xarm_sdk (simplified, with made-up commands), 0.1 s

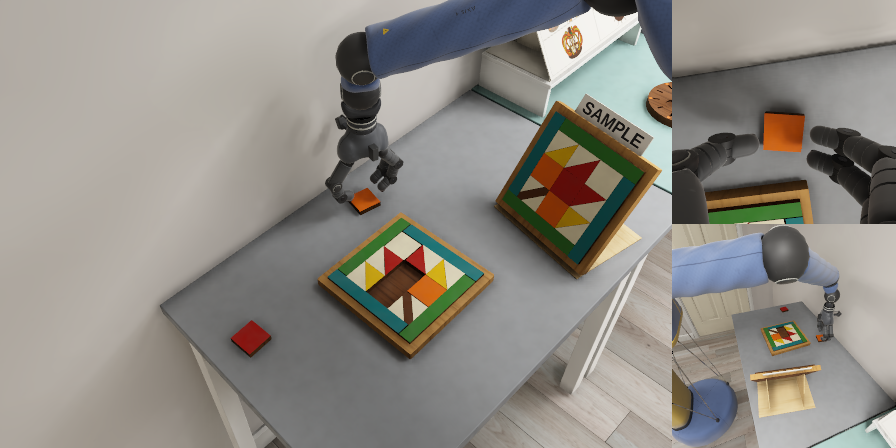R 931 -227 41, -1 1 -100, -21 -98 -1, 54, tips 0 -39 163, 15 38 164, -15 37 165. Base. Camera 203 461 1045, 52 -43 -74, -68 -73 -6
arm.set_servo_cartesian([931.4, -226.7, 40.5, -179.3, 0.8, -12.0])
arm.set_gripper_position(300)
arm.move_thumb(0.0, -38.9, 162.9)
arm.move_index(15.2, 37.6, 164.3)
arm.move_middle(-15.2, 37.2, 164.6)
base.move(0.0, 0.0, 0.0)

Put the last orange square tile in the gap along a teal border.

arm.set_servo_cartesian([932.5, -227.8, 40.4, -179.4, 0.2, -11.7])
arm.set_gripper_position(299)
arm.move_thumb(0.0, -39.0, 162.9)
arm.move_index(15.2, 37.7, 164.6)
arm.move_middle(-15.2, 37.1, 164.6)
